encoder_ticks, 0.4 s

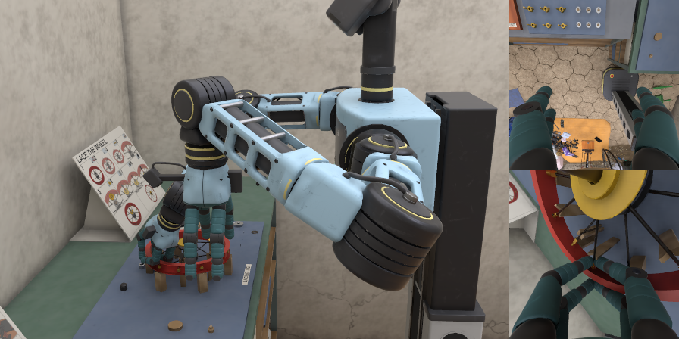R joints 91 18 -119 87 -124 74 128, 569 -123 87, 48 -32 -82, -56 61 -56, 0, tips 19 -8 129, 19 7 130, -19 6 129, -19 -6 129. L joints 98 88 -71 127 -72 111 -47, 331 341 334, 0 0 -100, 0 -100 0, 112, tips 19 66 131, 19 -66 131, -19 -66 131, -19 66 131. Torso joints 754. Base. Camera 202 1058 683, 8 -95 -30, -100 -8 -2
3079,2247,697,3042,639,2886,3508,0,19,-8,129,19,7,130,-19,6,129,-19,-6,129,3167,3051,1241,3498,1225,3314,1509,112,19,66,131,19,-66,131,-19,-66,131,-19,66,131,754,0,0,2048

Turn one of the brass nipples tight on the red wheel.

3080,2263,709,3045,651,2870,3500,0,19,1,126,19,-10,120,-19,-9,122,-19,9,121,3166,3051,1241,3497,1224,3314,1509,112,19,66,131,19,-66,131,-19,-66,131,-19,66,131,754,0,0,2048
